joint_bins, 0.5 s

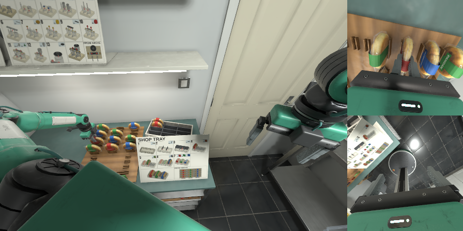R joints 108 41 -81 126 -67 98 -92, 403 -131 525, 0 0 -100, 0 -100 0, 110. L joints 34 87 -80 69 108 -46 -85, 338 788 84, 1 1 -100, 86 51 1, 16. Torso joints 872. Base. Head 26 43. Camera 129 39 808, 66 32 -68, 44 -90 0

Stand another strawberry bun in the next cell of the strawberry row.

128 128 128 128 128 128 128 255 138 151 143 158 113 106 145 34 128 128 128 128 128 128
